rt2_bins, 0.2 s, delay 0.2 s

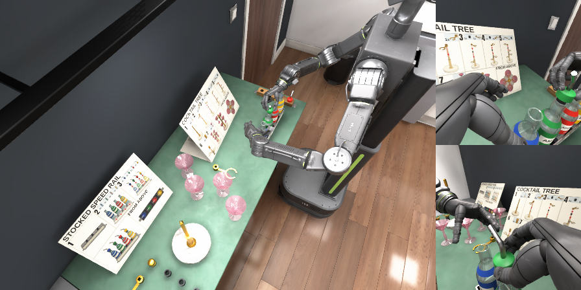R 398 227 217, -31 67 -67, 84 53 14, 22, tips 13 21 104, 20 53 105, 6 58 105, -8 36 47, -18 35 43. L 405 352 201, -15 -76 -64, -98 19 0, 81, tips 13 11 103, 17 -89 104, 3 -90 105, -10 -90 102, -24 -88 86. Base. Camera 185 1083 1205, 29 -46 -84, -87 -49 -3

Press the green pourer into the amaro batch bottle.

0 128 127 123 131 124 127 236 128 128 128 128 128 128 128 128 128 128 128 128 128 128 128 128 128 128 128 128 128 0 128 128 128 128 128 128 128 128 128 128 128 128 128 128 128 128 128 128
